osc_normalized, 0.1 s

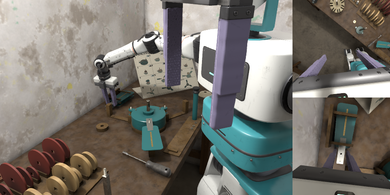R 350 -725 41, -14 -14 -98, -71 71 0, 40. L 362 251 493, 0 0 -100, 0 -100 0, 128. Base. Camera 509 522 626, -26 -87 -41, -95 30 -3

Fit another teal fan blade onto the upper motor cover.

[0.000, 0.000, 0.000, 0.000, 0.000, 0.000, 0.81, 0.000, 0.000, 0.000, 0.000, 0.000, 0.000, -1.00, 0.000, 0.000, 0.000]
